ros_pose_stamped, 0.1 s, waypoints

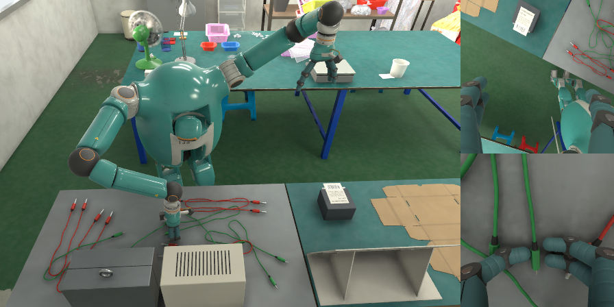R 409 -212 0, 0 -12 -99, 99 -12 1, 15, tips 0 -17 129, 12 15 129, -12 16 130. L 397 382 522, 0 0 -100, 0 -100 0, 126, tips 0 75 145, 12 -74 147, -12 -74 147. Base. Camera 1158 -351 1052, -67 35 -65, 45 89 2
right_pose: {position: {x: 0.4086, y: -0.2118, z: -0.0004}, orientation: {x: 0.746, y: 0.663, z: -0.041, w: 0.043}}
right_gripper: {position: 0.0152}
right_thumb: {thumb_x: 0.0000, thumb_y: -0.0168, thumb_z: 0.1293}
right_index: {index_x: 0.0115, index_y: 0.0148, index_z: 0.1295}
right_middle: {middle_x: -0.0115, middle_y: 0.0163, middle_z: 0.1304}
left_pose: {position: {x: 0.3972, y: 0.3824, z: 0.5221}, orientation: {x: 1.000, y: 0.000, z: 0.002, w: 0.000}}
left_gripper: {position: 0.1261}
left_thumb: {thumb_x: 0.0000, thumb_y: 0.0751, thumb_z: 0.1454}
left_index: {index_x: 0.0115, index_y: -0.0741, index_z: 0.1465}
left_middle: {middle_x: -0.0115, middle_y: -0.0741, middle_z: 0.1465}
base: {forward: 0.0000, left: 0.0000, turn_left: 0.000}

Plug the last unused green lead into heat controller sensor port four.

right_pose: {position: {x: 0.4082, y: -0.2116, z: -0.0023}, orientation: {x: 0.743, y: 0.667, z: -0.041, w: 0.042}}
right_gripper: {position: 0.0158}
right_thumb: {thumb_x: 0.0000, thumb_y: -0.0167, thumb_z: 0.1293}
right_index: {index_x: 0.0115, index_y: 0.0161, index_z: 0.1304}
right_middle: {middle_x: -0.0115, middle_y: 0.0167, middle_z: 0.1304}
left_pose: {position: {x: 0.3977, y: 0.3820, z: 0.5213}, orientation: {x: 1.000, y: 0.000, z: 0.000, w: 0.000}}
base: {forward: 0.0002, left: 0.0004, turn_left: 0.000}
